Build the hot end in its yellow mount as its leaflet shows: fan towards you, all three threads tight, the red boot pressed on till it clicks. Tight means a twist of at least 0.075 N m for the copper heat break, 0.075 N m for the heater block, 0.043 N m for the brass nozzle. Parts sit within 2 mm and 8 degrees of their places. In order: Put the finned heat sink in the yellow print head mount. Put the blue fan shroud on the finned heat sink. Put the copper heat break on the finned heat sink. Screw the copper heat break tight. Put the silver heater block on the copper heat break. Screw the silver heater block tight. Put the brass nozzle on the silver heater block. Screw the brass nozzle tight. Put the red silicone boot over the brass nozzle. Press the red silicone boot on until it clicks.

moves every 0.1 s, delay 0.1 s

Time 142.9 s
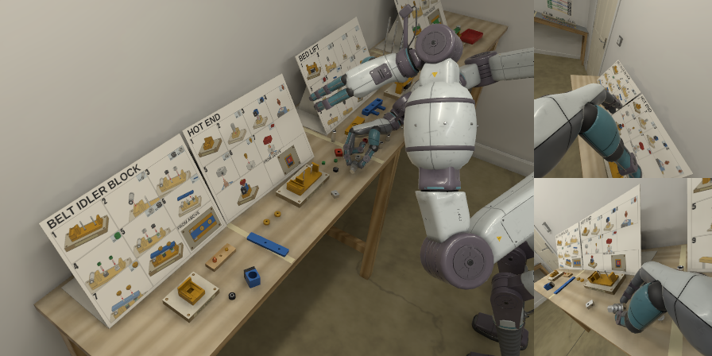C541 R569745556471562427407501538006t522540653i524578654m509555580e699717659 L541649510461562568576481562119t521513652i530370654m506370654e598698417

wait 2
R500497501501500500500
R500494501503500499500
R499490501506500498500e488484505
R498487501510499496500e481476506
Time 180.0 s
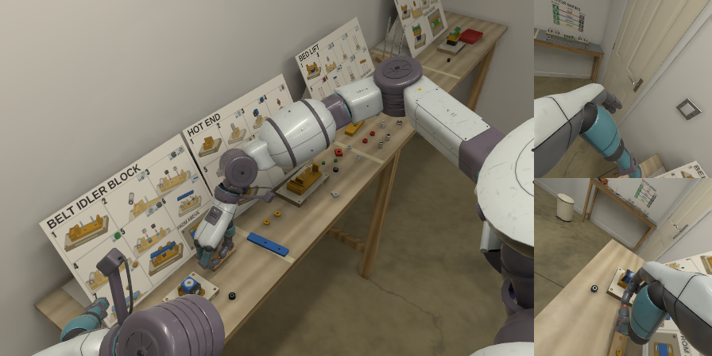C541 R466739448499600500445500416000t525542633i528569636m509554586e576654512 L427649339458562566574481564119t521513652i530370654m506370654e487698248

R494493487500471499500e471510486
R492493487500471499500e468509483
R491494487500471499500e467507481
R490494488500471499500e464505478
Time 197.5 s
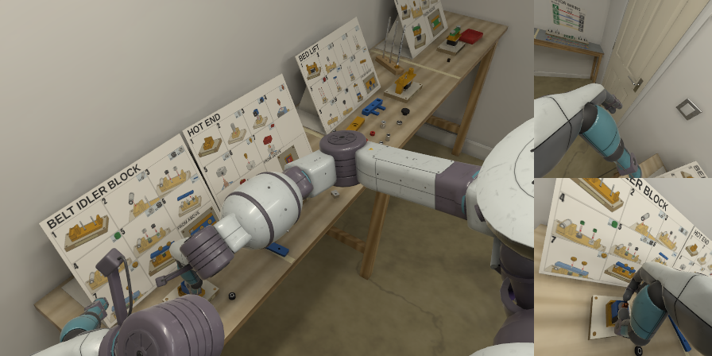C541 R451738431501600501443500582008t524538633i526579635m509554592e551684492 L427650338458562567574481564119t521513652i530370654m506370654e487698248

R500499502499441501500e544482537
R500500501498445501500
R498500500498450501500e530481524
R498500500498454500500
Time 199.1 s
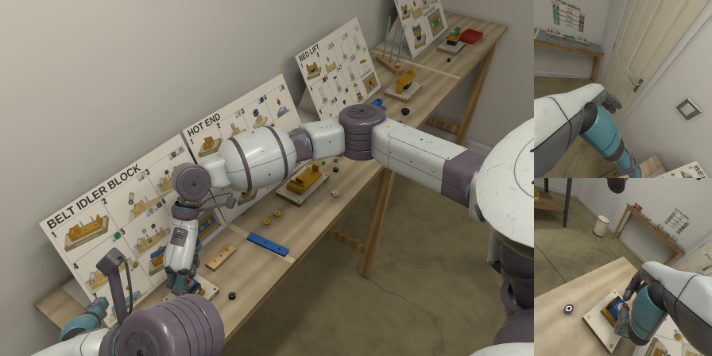C541 R450737431499600500488500401008t524538633i526579635m509554592e551676494 L427649339458562566574481564119t521514652i530370654m506370654e487698248

R500499497501441499500e449494454
R500500497502440499500t500503500i500496500
R501500498502440498500t500504500i501495500e455486452
R501500498502452498500i501495500
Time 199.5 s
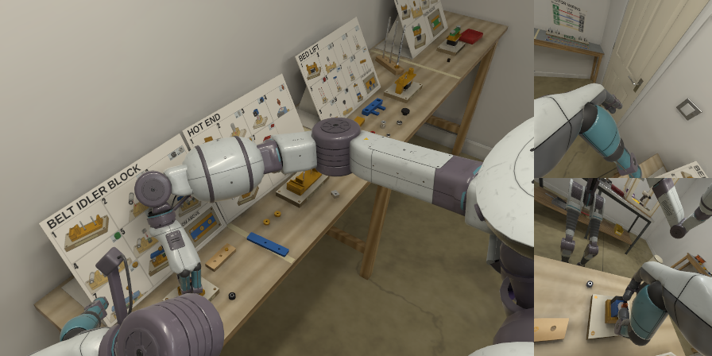C541 R451738430498600499563500423005t524540633i526577636m509554592e534674477 L427649339458562566574481565119t521514652i530370654m506370654e487698248

R500498499502474498500t500503501i501495500
Ri500495500
R501500501t500499500i500495500
R500500500501505500500t500501498i500498498
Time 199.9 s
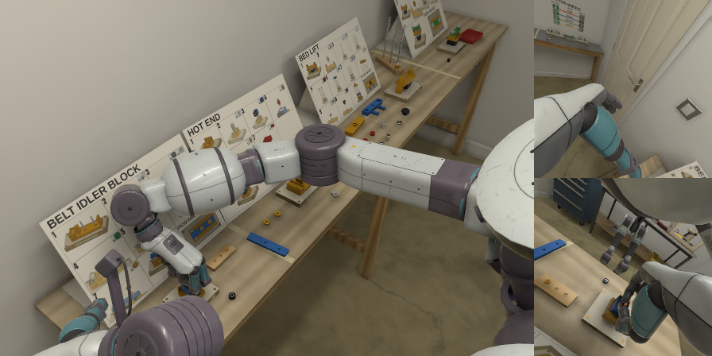C541 R451738430500600499585500447000t524542634i527571636m509554592e529672472 L427649338458562566574481564119t521514652i530370654m506370654e487698248

R500501500500515500500t501505497i501496497m500500497
R499501500500530500500t501509496i501494496m500499496e517506520
R499501501500544500500m500500496
R499500502500554500500t501508497i501493497m500500496e539508541
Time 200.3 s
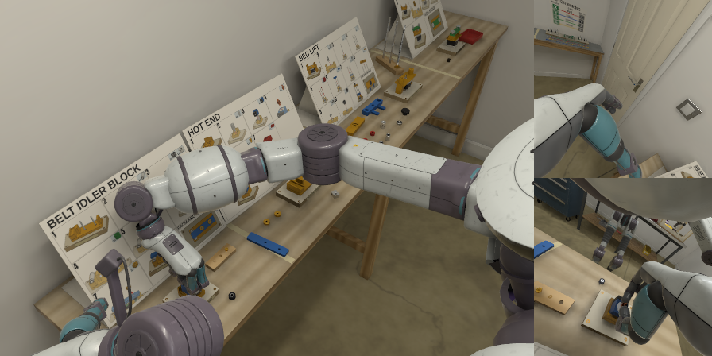C541 R450738430500600501567501426000t524543632i527570635m509554589e535674479 L427649338458562567574481564119t521514652i530370654m506370654e487698248

R501500503499557501500m500500496
R501500503498557501500m500500496e550503546
R500500502498556502500m500500496
R500500501498552502500e543487536
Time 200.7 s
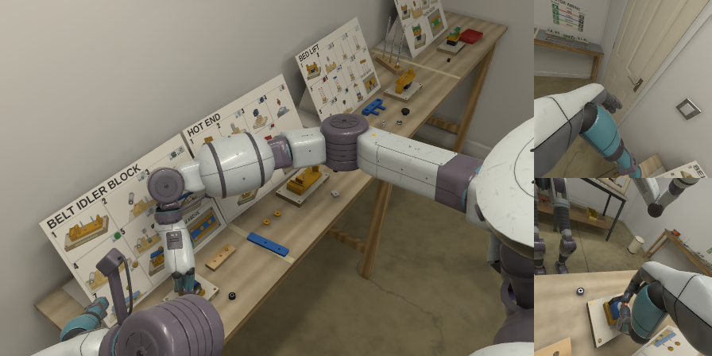C541 R450738431501600502496502400000t523544632i527570635m509554584e552675495 L427649339458562567574481564119t521514652i530370654m506370654e487698248

R501500500498546502500m500500496
R501500501498541502500
R501501501499537502500e523483517
R501500501499535501500t503508497m500502499
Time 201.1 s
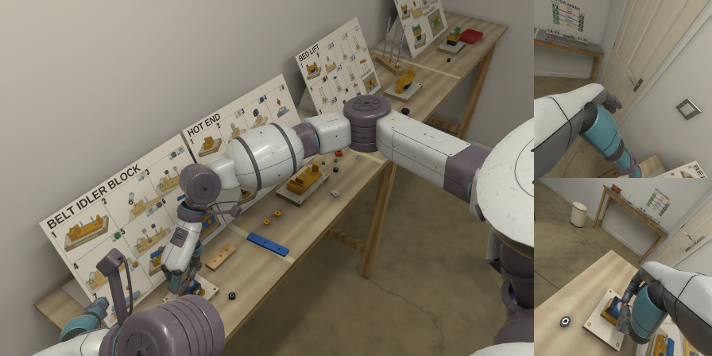C541 R450738431501600500438501421000t523544632i527570635m509554580e563668504 L427649339458562567574481564119t521513652i530370654m506370654e487698248

R502500500499534501500e514494509
R502501499500534501500e513516505
R502501499500536501500e511536500
R501500500501539501500e507549494
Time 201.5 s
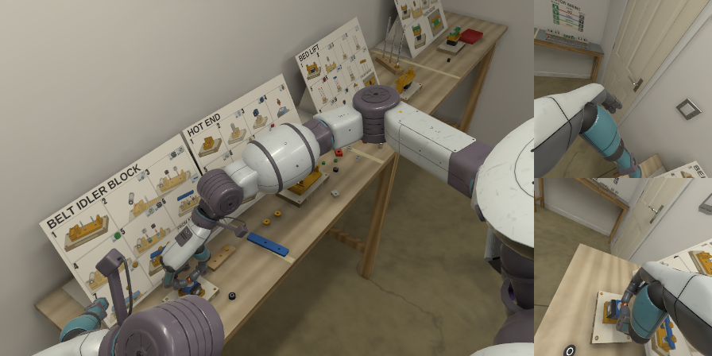C541 R451738431501600500409501458000t523544632i527570635m509556579e568672506 L427649339458562567574481564119t521514652i530370654m506370654e487698248

R501501500501542501500e500552488
R500501500501545501500
R501500500501548501500
R501500499502551500500
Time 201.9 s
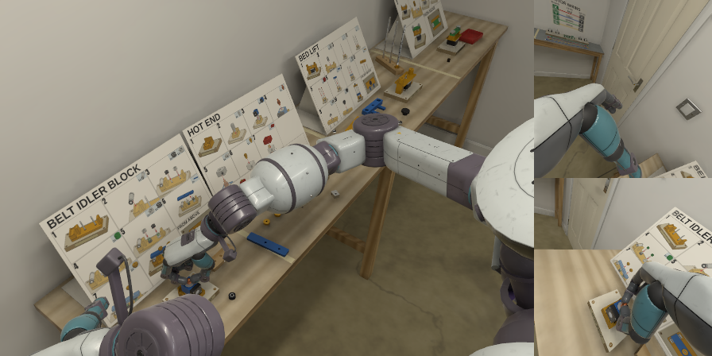C541 R451738432500600498401501516000t523544632i527570635m509556579e565688501 L427649339458562566574481564119t521514652i530370654m506370654e487698249

R501500499502554500500t502506498i501494497e462510470
R501500498502555499500t501503499i501497499e456506465
R500500499502555499500t500499500i500501500e455503462
R501500498503539499500e466498471
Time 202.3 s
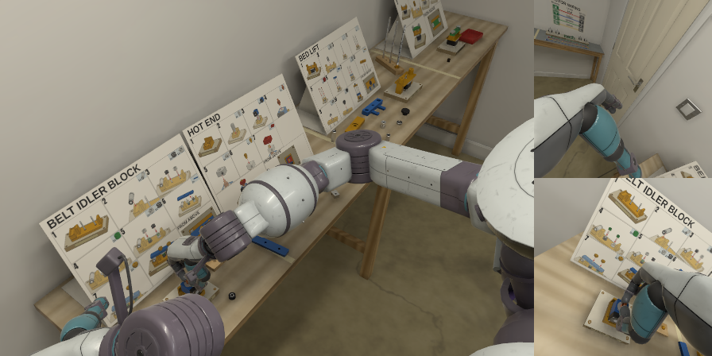C541 R451738432499600498431501572000t523544633i527570636m509556579e555691492 L427649339458562566574481564119t521514652i530370654m506370654e487698249

R500499499503519499500e481490487
Rt501499500i500501500
Rt500498500i499502500
Rt501494501i499507500m500499503
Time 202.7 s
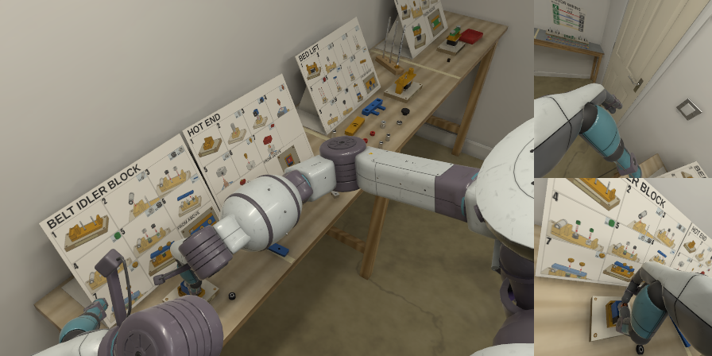C541 R452738431500600499460500592002t523542633i527572636m509556579e546689485 L427649339458562566574481564119t521514652i530370654m506370654e487698248

Rt500495500m500499507
Rt501498500m500500507
Rm500500508
R501500500500498500500m500500506
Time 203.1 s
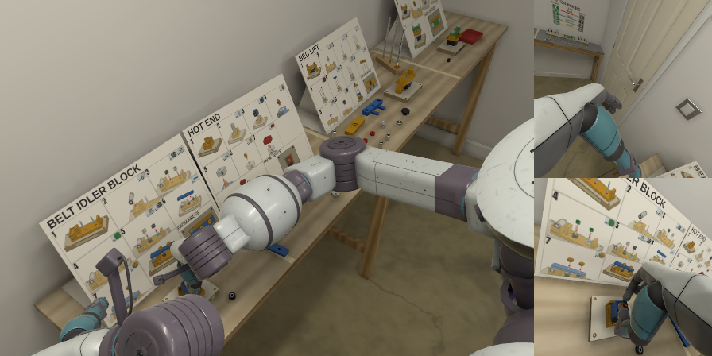C541 R452738431500600500460500592009t524538633i526578636m509555586e546689485 L427649338458562566574481564119t521514652i530370654m506370654e487698248

R500500500500481500500m500499505
R499500501500459500500e529484531
R499499502500445500500
R500498502499441500500e544481539
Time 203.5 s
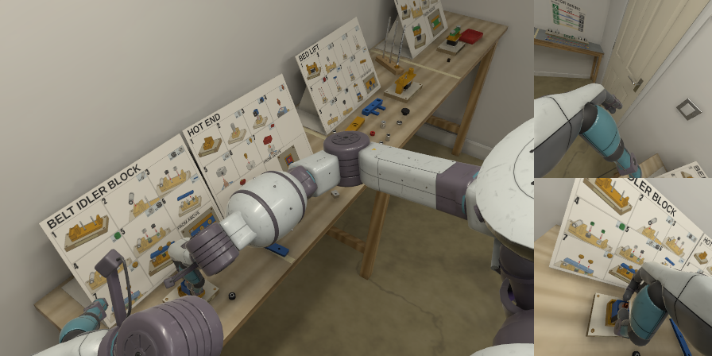C541 R451738431501600501431500572008t524538633i526579636m509554592e554685494 L427649338459562567574481564119t521513652i530370654m506370654e487698248

R500500501498443500500
R499500501498447501500e533481526
R498500500497452501500m500500501e523479519
R498498500497458501500
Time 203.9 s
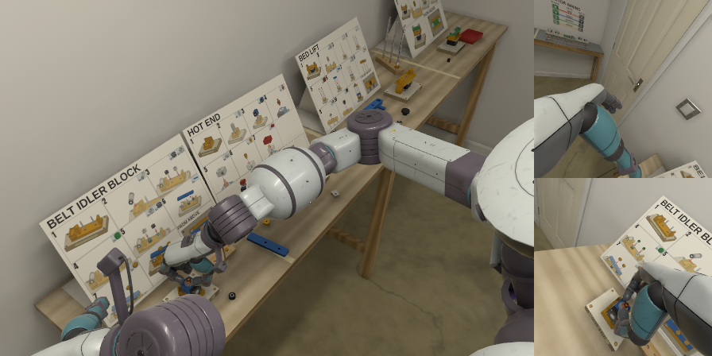C541 R451738431501600502400501504008t524538633i526579636m509554592e566677504 L427649339458562567574481564119t521514652i530370654m506370654e487698248

R499499500497462500500
R499499501498464500500
R498499501498464500500
R498499500498464500500e493500496
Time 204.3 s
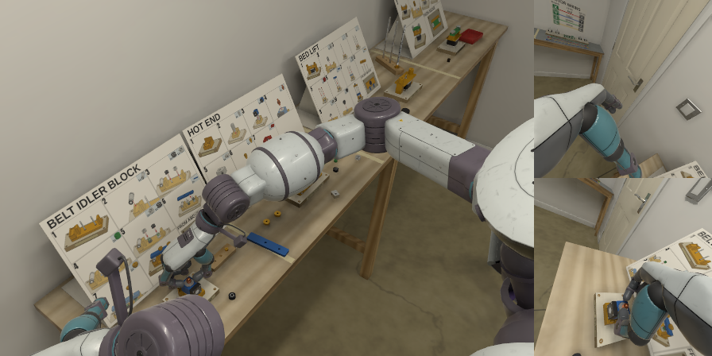C541 R451738431500600502412501453008t524538633i526579636m509554593e568674506 L427649339458562566574481564119t521514652i530370654m506370654e487698248

R498500499498465500500
R499499499499464500500e483503489
R500500498499461499500
R499499499499459499500e471505480
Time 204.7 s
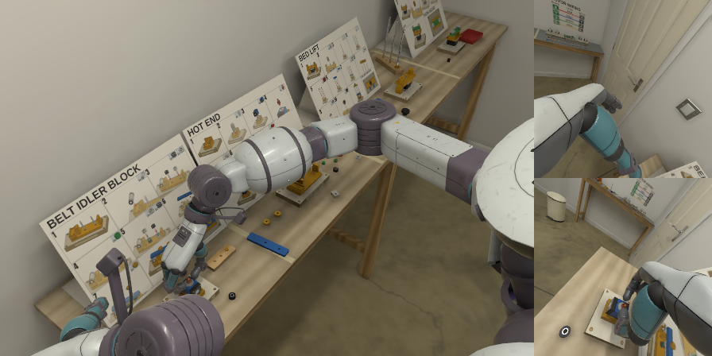C541 R450738431499600501446500416008t524538633i526579636m509554593e562676502 L427649339458562566574481564119t521514652i530370654m506370654e487698248

R499501498499454499500
R499500498500448499500e456502466
R500500497500443499500
R500499497501441499500i500499500e449492454
